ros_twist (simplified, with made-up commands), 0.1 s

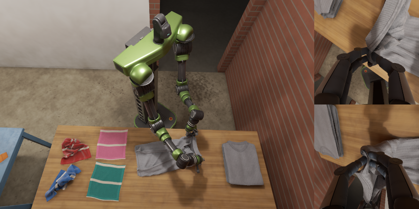R 653 -286 980, 24 28 -93, -61 -70 -37, 0, tips 0 -6 144, 12 11 145, -12 10 146. L 506 -136 979, 37 3 -93, -41 -89 -19, 0, tips 0 15 144, 12 -1 145, -12 0 146. Base. Camera 522 -634 2293, -28 36 -89, 78 62 0

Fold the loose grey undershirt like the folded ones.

right_twist: {linear: {x: -0.054, y: -0.057, z: 0.089}, angular: {x: 0.18, y: -0.16, z: 0.00}}
right_gripper: {position: 0.000}
right_thumb: {thumb_x: 0.000, thumb_y: 0.000, thumb_z: 0.000}
right_index: {index_x: 0.000, index_y: 0.000, index_z: 0.000}
right_middle: {middle_x: 0.000, middle_y: 0.000, middle_z: 0.000}
left_twist: {linear: {x: -0.059, y: -0.065, z: 0.086}, angular: {x: 0.02, y: -0.19, z: 0.04}}
left_gripper: {position: 0.000}
left_thumb: {thumb_x: 0.000, thumb_y: 0.000, thumb_z: 0.000}
left_index: {index_x: 0.000, index_y: 0.000, index_z: 0.000}
left_middle: {middle_x: 0.000, middle_y: 0.000, middle_z: 0.000}
cmd_vel: {linear: {x: 0.000, y: 0.000}, angular: {z: 0.00}}
